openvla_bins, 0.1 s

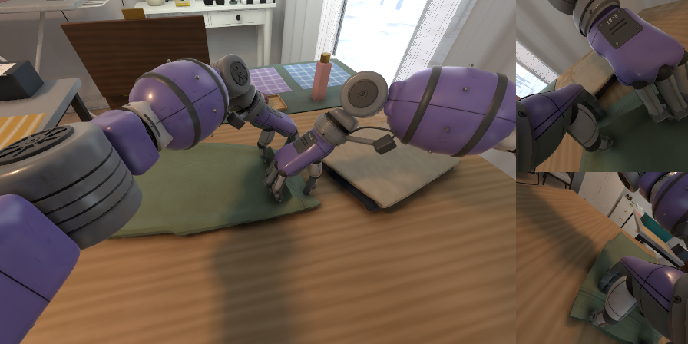R 72 43 476, -1 71 71, -97 16 -17, 43, tips 15 14 125, 21 73 125, 4 73 125, -13 71 121. L 48 -36 554, 1 71 71, -97 17 -16, 40, tips 15 -20 124, 21 -75 126, 4 -74 125, -13 -70 122. Base. Head -16 45. Camera 384, 0 -71 -71

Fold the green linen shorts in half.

127 129 127 128 128 128 91 128 129 128 128 127 128 128 127 128 128 126 128 127 128 128 128 128 128 85 128 127 128 128 129 128 128 128 128 128 129 128 128 128 128 128 128
